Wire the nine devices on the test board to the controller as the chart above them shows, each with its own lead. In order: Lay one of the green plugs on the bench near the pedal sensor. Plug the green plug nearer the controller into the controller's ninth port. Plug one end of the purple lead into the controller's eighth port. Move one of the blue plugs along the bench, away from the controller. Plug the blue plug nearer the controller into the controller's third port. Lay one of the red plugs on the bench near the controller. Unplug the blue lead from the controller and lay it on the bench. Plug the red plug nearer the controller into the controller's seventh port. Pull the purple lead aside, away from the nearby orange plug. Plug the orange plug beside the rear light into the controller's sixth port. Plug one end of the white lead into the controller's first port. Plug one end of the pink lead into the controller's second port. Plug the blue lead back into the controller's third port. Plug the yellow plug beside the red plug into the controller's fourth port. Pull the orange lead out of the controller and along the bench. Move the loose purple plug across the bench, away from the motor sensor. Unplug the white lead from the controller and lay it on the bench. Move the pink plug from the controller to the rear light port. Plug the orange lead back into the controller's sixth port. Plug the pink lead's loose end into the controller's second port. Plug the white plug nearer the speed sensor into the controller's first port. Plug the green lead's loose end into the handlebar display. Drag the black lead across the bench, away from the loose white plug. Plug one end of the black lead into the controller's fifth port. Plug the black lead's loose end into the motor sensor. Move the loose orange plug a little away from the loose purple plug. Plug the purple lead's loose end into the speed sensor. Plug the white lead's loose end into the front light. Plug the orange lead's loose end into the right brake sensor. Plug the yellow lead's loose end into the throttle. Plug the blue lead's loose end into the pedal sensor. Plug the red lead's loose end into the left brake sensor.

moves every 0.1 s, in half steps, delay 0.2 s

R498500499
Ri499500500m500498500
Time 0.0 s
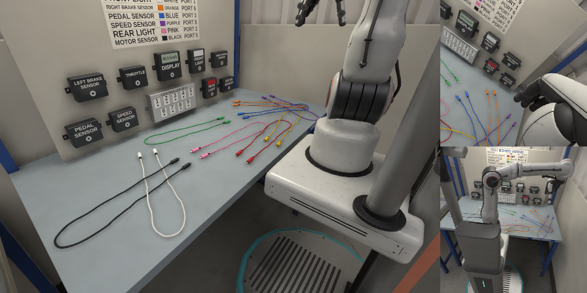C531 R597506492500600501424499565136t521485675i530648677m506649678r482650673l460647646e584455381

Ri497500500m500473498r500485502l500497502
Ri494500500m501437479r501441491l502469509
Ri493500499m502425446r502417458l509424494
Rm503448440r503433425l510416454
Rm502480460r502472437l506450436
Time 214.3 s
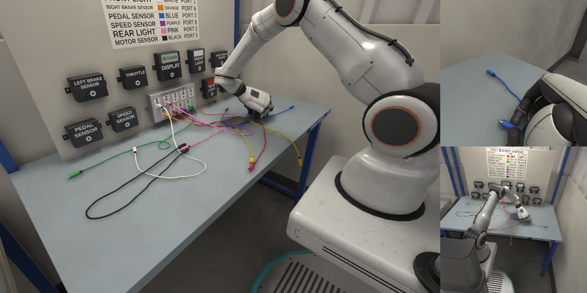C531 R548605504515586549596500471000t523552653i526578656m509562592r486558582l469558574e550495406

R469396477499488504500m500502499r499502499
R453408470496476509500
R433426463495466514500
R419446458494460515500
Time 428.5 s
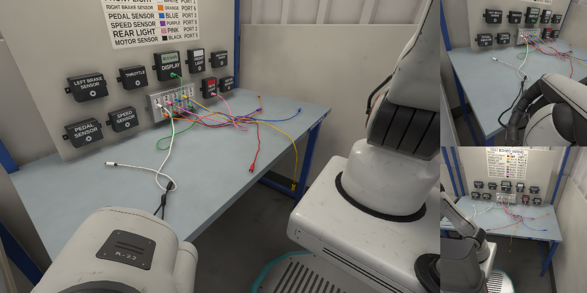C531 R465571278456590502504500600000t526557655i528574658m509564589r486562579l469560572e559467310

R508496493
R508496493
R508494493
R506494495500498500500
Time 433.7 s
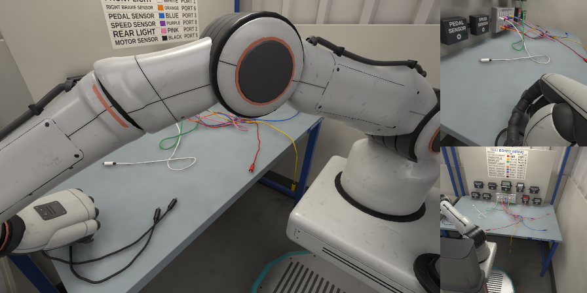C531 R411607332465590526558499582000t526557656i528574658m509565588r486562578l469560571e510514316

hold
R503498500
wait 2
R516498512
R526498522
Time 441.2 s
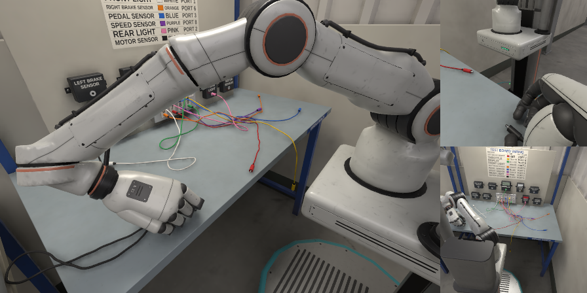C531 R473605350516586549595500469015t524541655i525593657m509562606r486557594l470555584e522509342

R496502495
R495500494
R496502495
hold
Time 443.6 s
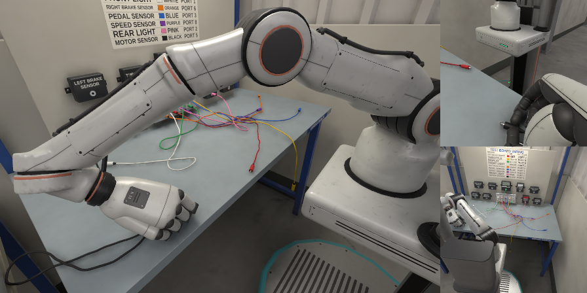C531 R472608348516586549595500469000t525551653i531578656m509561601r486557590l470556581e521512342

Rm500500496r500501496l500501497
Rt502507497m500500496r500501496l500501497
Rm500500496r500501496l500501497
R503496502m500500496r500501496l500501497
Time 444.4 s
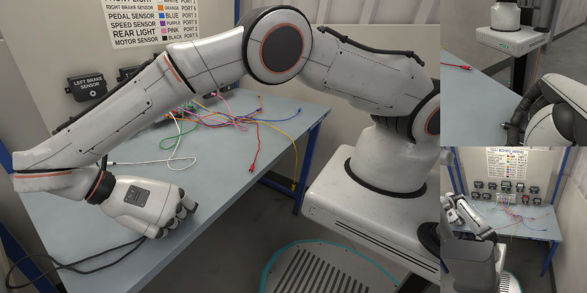C531 R472606348516586549595500469000t524551654i526578656m509562591r486558581l469559573e522511342

R511380518500498500500t503510496i502490495r500502499
R514384525500496500500t502512495i502488494
R520390540502490501500t503514493i503486492
R524396558500484503500t503516492i503485491
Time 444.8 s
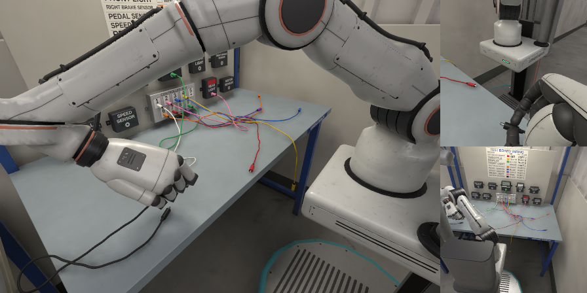C531 R473584351514587548596501471000t525551654i526578656m509564589r486560580l469560572e528498344

R531414575499478504500t504518491i504483490
R534428592501474506500
R537444605500472507500t504520491i504482490
R538460610497472508500i504482489
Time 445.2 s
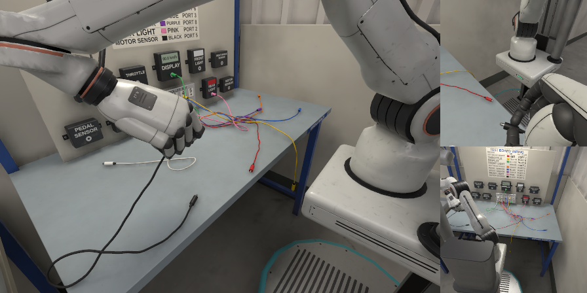C531 R477562363504588547598505483000t524552654i526578656m509564589r486561580l469559572e540481348

R537470617498470509500
R536478616500470507500
R536484616500472507500
R536490619498472509500
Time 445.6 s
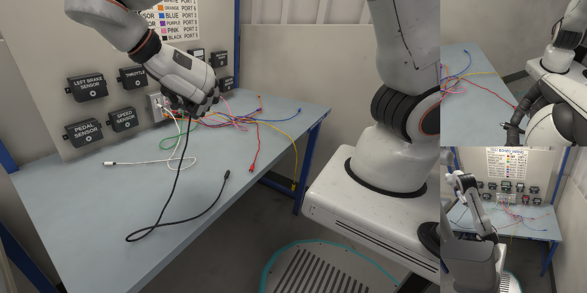C531 R483553386487589544599512506000t524552654i526578657m509564589r486561580l469559572e558467356

R535494618497472508500
R533498619497470508500
R529502619498472509500
R529504619497472510500
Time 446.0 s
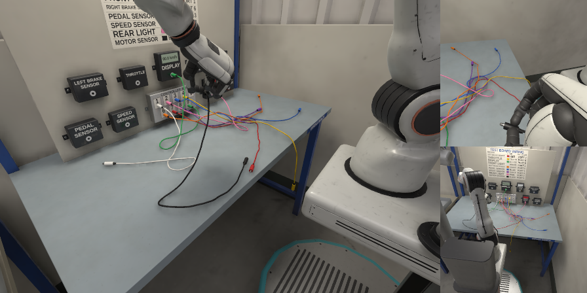C531 R490551412472588537594519527000t524552654i526578657m509564589r486561580l469559572e575459362

R526506619497472510500
R523510619498472509500
R519516619498472509500
R514522622500472510500
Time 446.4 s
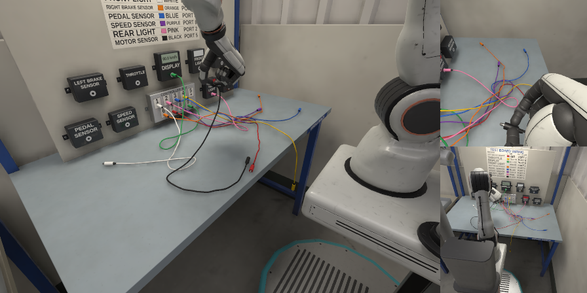C531 R494552438458587526584527546000t524552654i526578657m509564589r486561580l469559572e586457365

R505528621500474510500
R494534615498478509500
R481542610498480509500
R466552602501484508500
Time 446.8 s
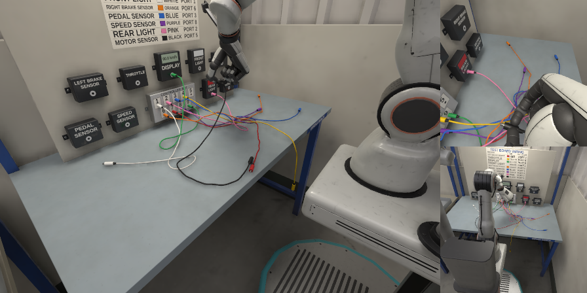C531 R496557463448584514571533562000t524552654i526578657m509564589r486561580l469559572e585458371

R452560589504490505500
R440566577503496502500
R438562563
R443556550
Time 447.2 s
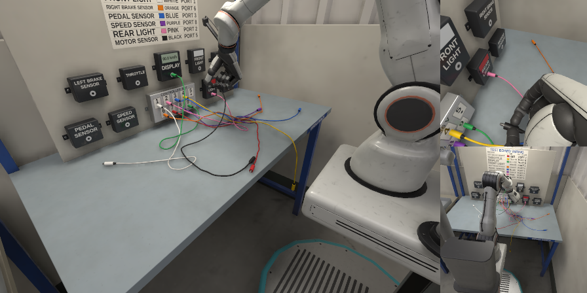C531 R488569485443582505560538570000t524552654i526578657m509564589r486561580l469559572e574465387

R457542535
R471528523
R486512512
hold
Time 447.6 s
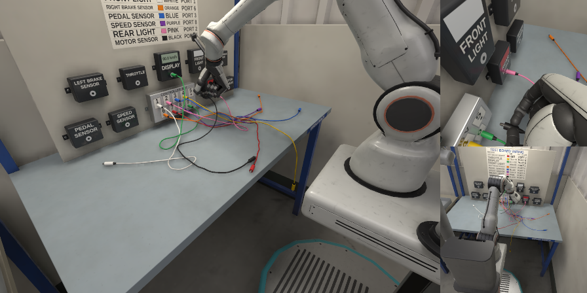C531 R475582497443582505560537571000t524552654i526578657m509564589r486561580l469559572e561477400

R502500501t504518491i503483490
Rt504513494i503487493m500501499r499501498l500500499
Rt503509496i500490495m500501498l500501499
R501498498i497490494m500500499
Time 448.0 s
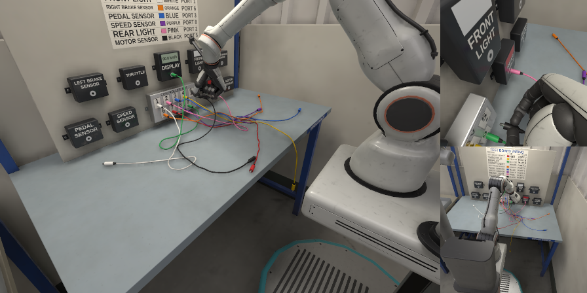C531 R474583498442582506560537571000t525552654i528578657m509564589r486561580l469559572e560478400

R500498497t503509496i500491495r500500501l501500500
Ri501491495m500500501r500500501l501499501
hold
R501498498
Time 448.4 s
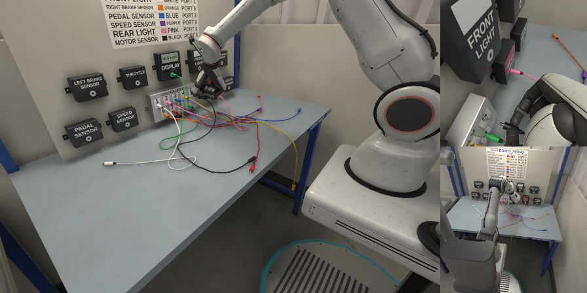C531 R474583498442581506560537571000t525552655i526578657m509564588r485562578l468560571e560478400

hold
hold
hold
R495496506497498498500
R486494515495496494500
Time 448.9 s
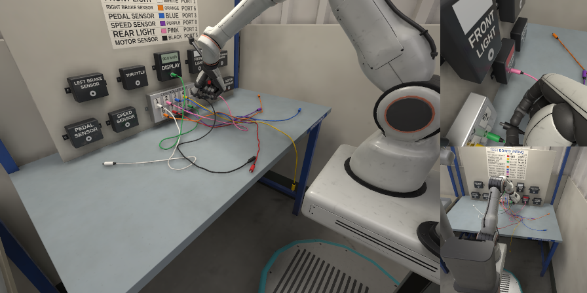C531 R473583498442581507560537571000t525552655i526578657m509565588r486562579l469560572e560478400

R483492520493494492500
R484494515493494492500t503511494i502490494
R490496510t503513493i502488493
R492496507t503515493i503486492
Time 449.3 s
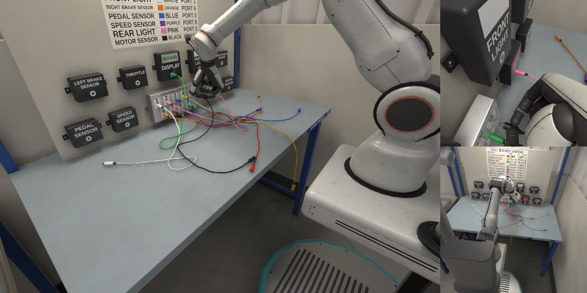C531 R471582500445584502560537571000t525552655i526578657m509565588r486562579l469560572e558482403

R495498504t503517492i503484491
R496496505t503513494i502488493r500500499
R498498503t503509496i502491495
R498498503t503510495
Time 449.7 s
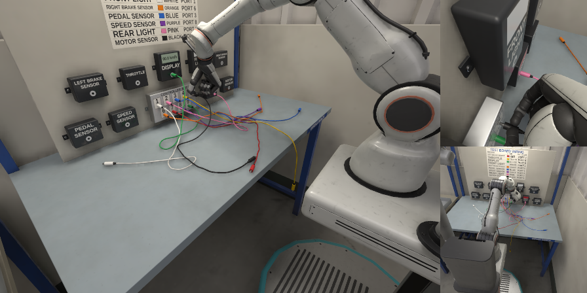C531 R469582502447585500560537571000t525552655i526578657m509565588r486562579l469560572e555485405

Rt503512494i502489493
Rt503514493i502487492
Rt504516492i503485491
Rt504518491i503483490
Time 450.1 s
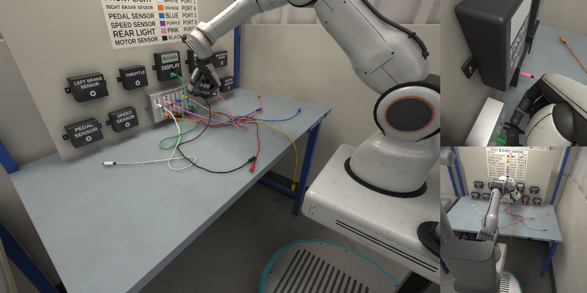C531 R468582502447585500559537571000t525552654i526578657m509565588r486561579l469559572e555485405

Rt504520490i504481489
Rt504519490i503481488
Ri500480487
Ri504481488
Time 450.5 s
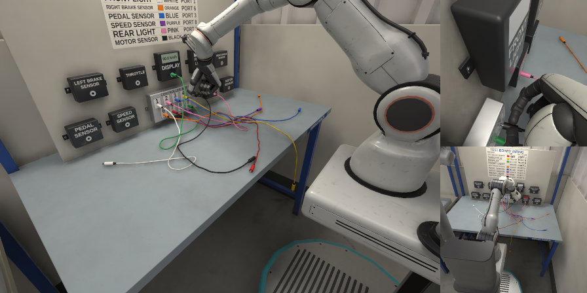C531 R469582503447585500560537571000t525552655i530578658m509565588r486561579l469559572e555485405

R499498502
R496498502
R495498504
R494496505500502500500
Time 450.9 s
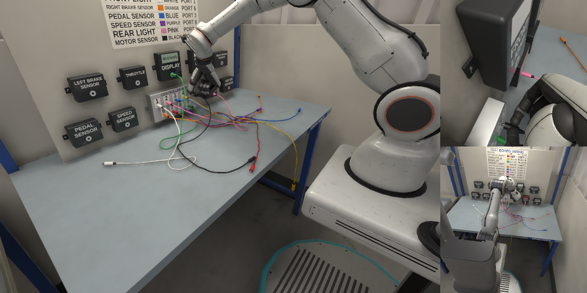C531 R468582502447585500559537571000t524552655i526578657m509565588r486561579l469559572e555485405

R491496506
R490496507
R490496507500500500500
R488496509
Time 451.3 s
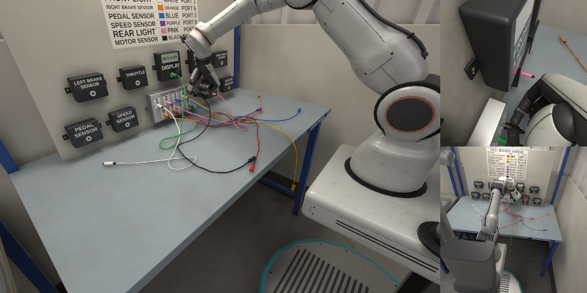C531 R468582503447585500560537570000t524552654i526578657m509565588r486561579l469559572e554487406

R491496506500502500500
R490496507
R487496508
R487496508500500500500t503519490
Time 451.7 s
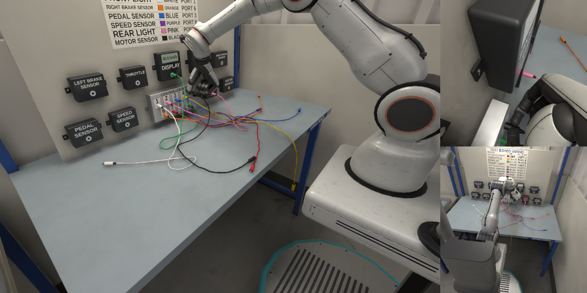C531 R467582504448585500561537570000t524552654i526578657m509565588r486561579l469559572e553488407

R490496507
R494496505502498501500
R499498502502496501500
hold
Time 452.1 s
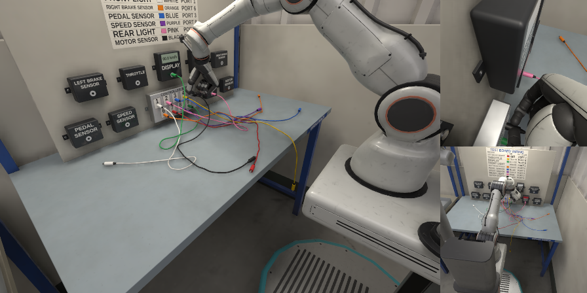C531 R466582504448585501562538569000t522553654i526578657m509565588r486561579l469559572e553489407

hold
R500498500t505517492i504482489
R501498498t504514493i503485491
R501498498500498500500t504512494i503487492
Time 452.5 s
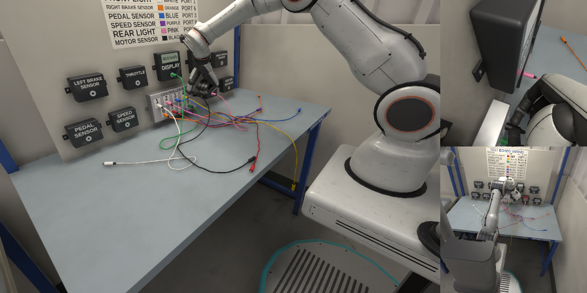C531 R466582504447585500561537570000t522553654i526578657m509565588r486561579l469559572e553488407

R502498497t503510495i503488493
Rt502509496i502489494
Ri501490494
Rt501508496i501491495
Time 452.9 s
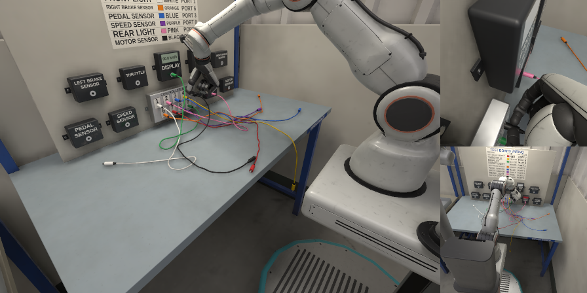C531 R467582504447585500560537571000t524552654i527578657m509565588r486561579l469559572e554487406

Rt502506497i502492496
Rt501502499i501496498
Rt501503499m500499501r500500501l501500501
R502498497t500504498i500495497
Rt501505498i501494497
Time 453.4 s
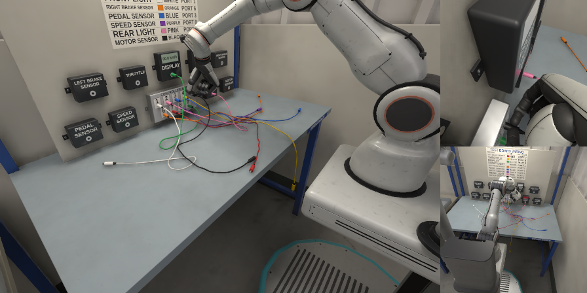C531 R467582504447585500560537571000t524552654i526578657m509565588r486561579l469559572e554487406

Rt500506497i501493496r500500499
hold
Rt500507497i501492496
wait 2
Rt500504498i501496498
Rt500500499i500499500
Rt500499500i500501500
Rt500498500i500502500
Rt500497500i500502499
Rt500497500i500503499
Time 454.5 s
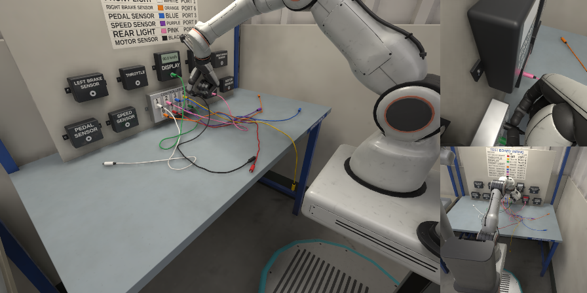C531 R467582503447585500560537571000t524551654i526579658m509564589r486561580l469559573e554487406

Rt500494500i498509499m500499506r500497504l501498503
Rt501497501i499507500m500498510r500496505l500498504
Rm500498510r500498508l501497508
Rm500500508r500499505l500499505
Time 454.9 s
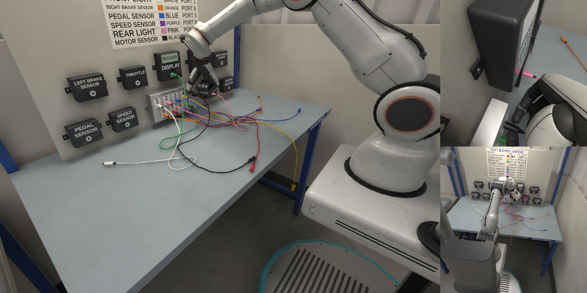C531 R467582503447585500560537571007t524546654i525586656m509563593r486559582l469558574e554487406

R508488499i500499500m500500503r500500503
R519468494m499500503r500500503l501500502
R536448479501508498500m499500503r500500503l501500502
R552436454504520495500r500500503l501500502
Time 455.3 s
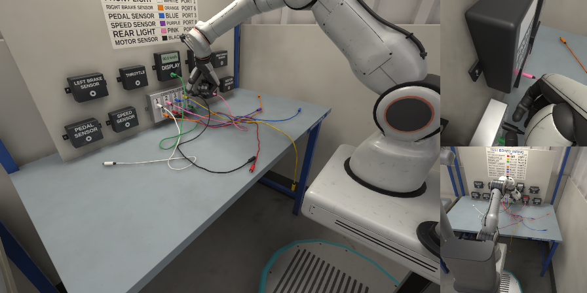C531 R468581503447585500560537571008t525545655i525588657m509561602r486557588l469556580e554487406

R558440426504532491500t500498500i500502500m500501502r500500503l500500502
R556454407505538486500
R552468399505542486500l500499502
R552474394505544486500
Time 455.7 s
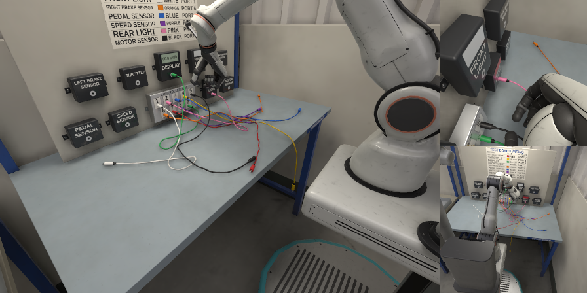C531 R479568492451587511573533560009t525545655i525589657m509562605r486557593l469556583e561475396

R550480395505542486500
R548482391504542485500
R548484391504542485500l501500500
R548484391504540485500
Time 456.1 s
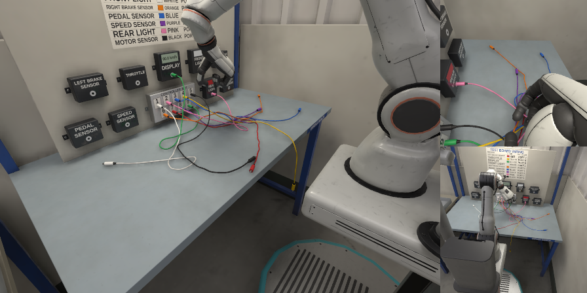C531 R491563470465589529591524535011t525544655i525590657m509562605r486557593l469555585e566467383

R547486393504540485500
R546488395504540488500
R547488393504542488500
R548488391504542485500
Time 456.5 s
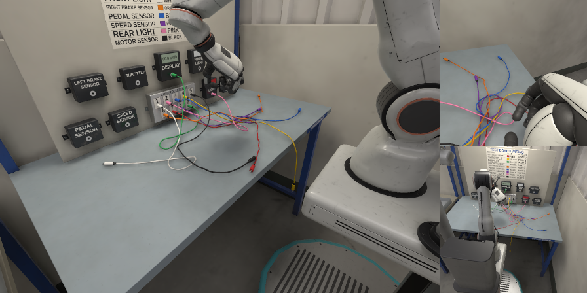C531 R502560447484590541599515507011t525543655i525590657m509562605r486557593l470555585e568464375

R546488395504542485500
R546490395504544488500
R545490399504544488500
R542490407504542488500
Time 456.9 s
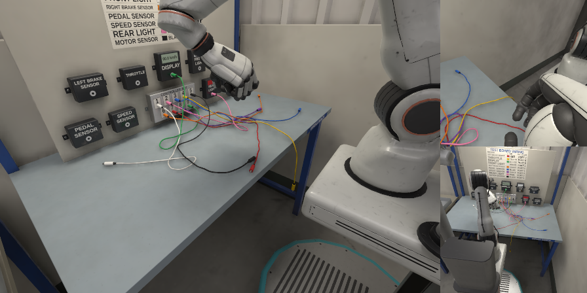C531 R513557424505589546597507477011t525543655i525590657m509562605r486557593l470555585e568463369

R533492425503534490500
R525496446500522493500
R517498468499514494500
R508498486
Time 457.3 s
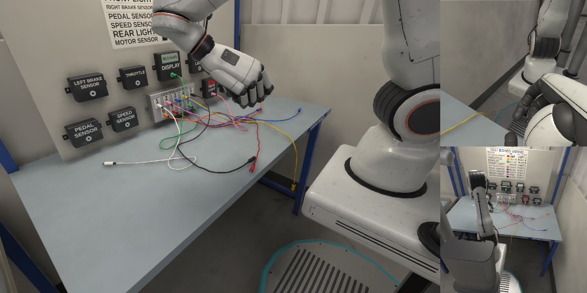C531 R522555406523586546588502452011t525543655i525590657m509562605r486557593l470555585e568462366

hold
hold
hold
hold
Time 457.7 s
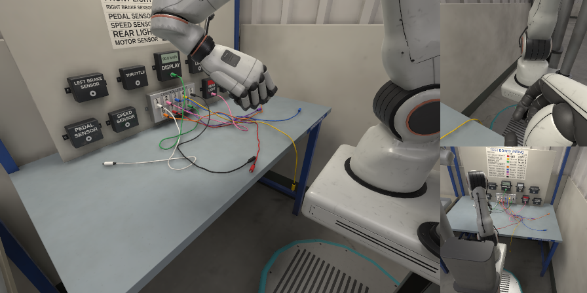C531 R523555402527585545586500448011t525543655i525590657m509562605r486557593l470555585e568462366

R503500502
hold
R504500501
R504500501
hold
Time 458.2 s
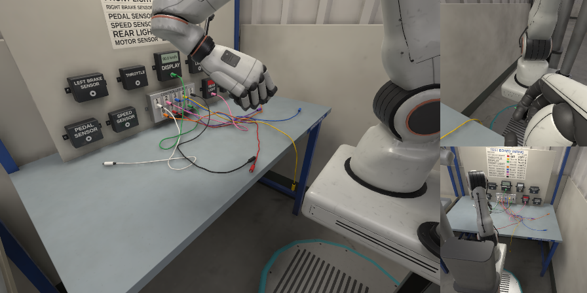C531 R523555403527585544586500448011t525543655i525590657m509562605r486557593l470555585e568462366

hold
hold
R502504501e499506502
R502516501e499518502
R503528500e500530500
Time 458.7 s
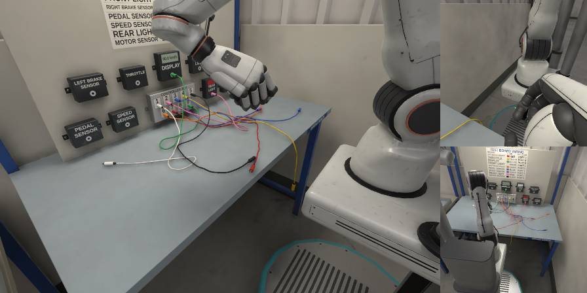C531 R524555403527585545586500448011t525543655i525590657m509562605r486557593l470555585e568462366

R503536500e500538500
R502544501e497542500
R502552501e496544502
R503546500e497542500
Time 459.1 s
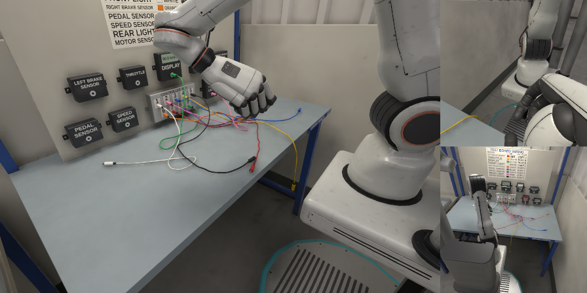C531 R524562403527585545586500448011t525543655i525590657m509562605r486557593l470555585e568468366

R503538500e500540500
R503538500e502540501
R503540500e500542500
R503540500e500542500
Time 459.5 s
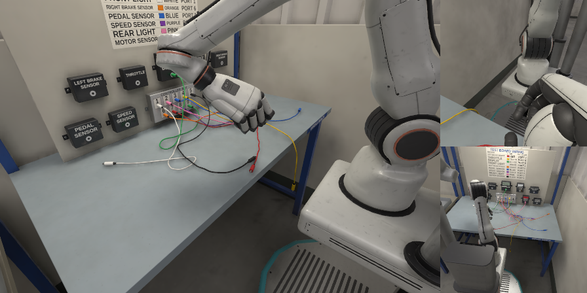C531 R524573403527585545586500448011t525543655i525590657m509562605r486557593l470555585e567477366

R502540501e500540500
R502538501e500540500
R502538501e502540501
R503536500e502540501
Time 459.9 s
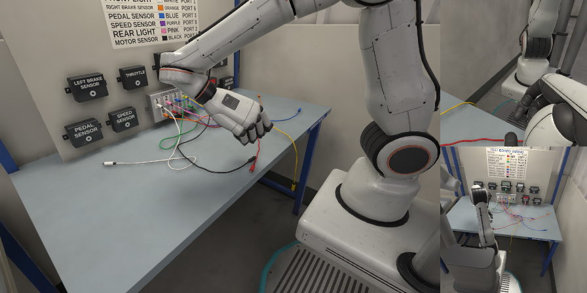C531 R524582403527585545586500448011t525543655i525590657m509562605r486557593l470555585e567487366

R503538500e500540500
R503540500e500542500
R502540501e500542500
R502540501e500542500
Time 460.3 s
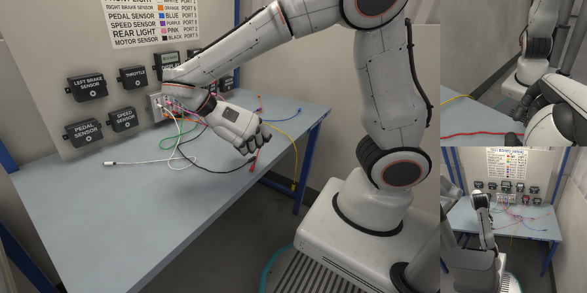C531 R524591403527585545586500448011t525543655i525590657m509562605r486557593l470555585e567496366

R502538501e502540501
R503530500e503538500
R503518500e506530499
hold
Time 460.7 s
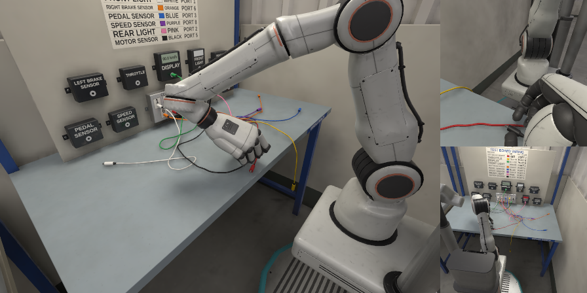C531 R524599403527585545586500448011t525543655i525590657m509562605r486557593l470555585e567505366

hold
hold
hold
hold
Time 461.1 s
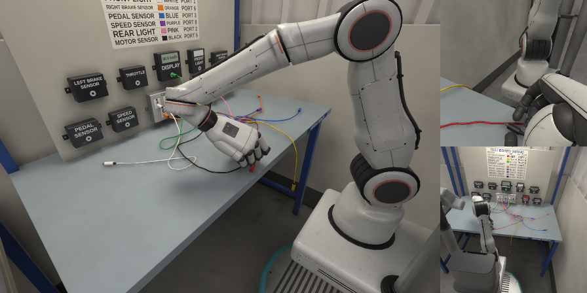C531 R524601403527585545586500448011t525543655i525590657m509562605r486557593l470555585e568508366

R508514493500508500500t500501499i500499499
R512528487499516502500t500503499i500497499m500500499r500500499l500500499
R510528490499512502500t500500499i500499500m500500501r500500501l500501500
R505516496t500502499i500498499m500500499r500500499l500500499
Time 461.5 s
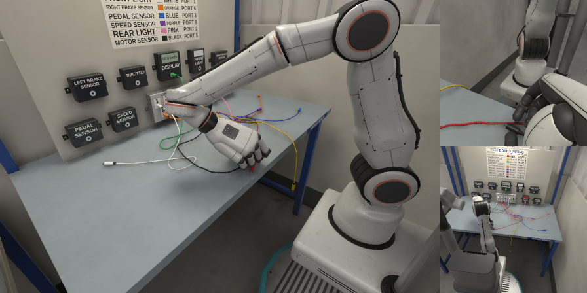C531 R524603402529585543583500445010t525544655i525590656m509562605r486557593l470555585e568509366

R504510498t500499500i499500500m500500501r500500501l500500501
R503508500
Rt500499501i500500501m500500501
R503508502i500501501
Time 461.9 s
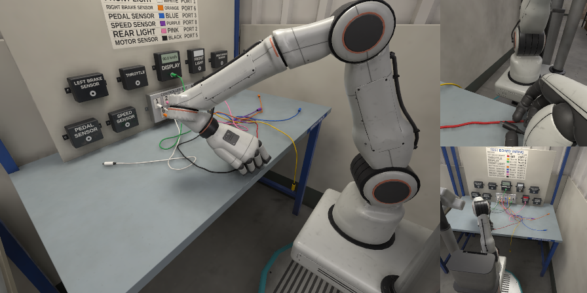C531 R525607400530586542581500442008t525545654i525588656m509561605r486557593l470555585e566509367

hold
Rr499500501
hold
Ri499502501
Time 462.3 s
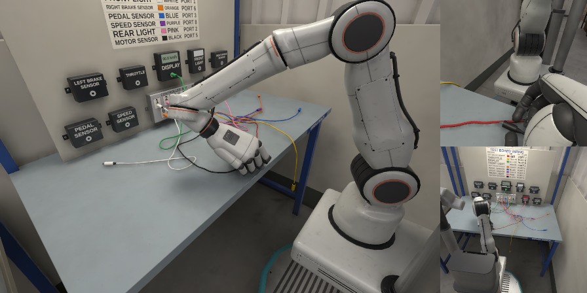C531 R525607400530586541581500442009t525544655i525588656m509561606r486557594l470555585e566509367

hold
hold
R504506505t500503500i499498501
Rt500505500i500496501r501500500
